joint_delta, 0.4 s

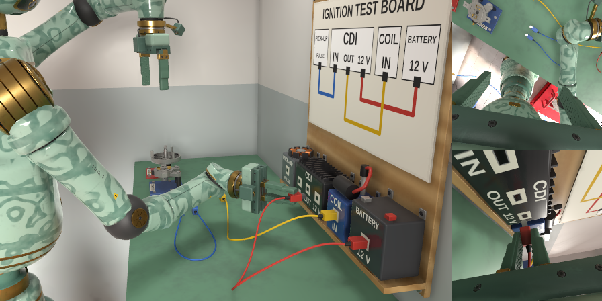R joints 37 1 -24 69 -45 -104 27, 605 -319 934, 43 -90 0, 0 0 100, 15. L joints 132 12 -96 92 -92 110 -137, 412 -2 1177, 0 0 -100, 0 -100 0, 110. Torso joints 317. Base. Camera 16 -1015 1291, 49 83 -26, 86 -51 -1

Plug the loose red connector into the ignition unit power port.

R506531494500525510501485
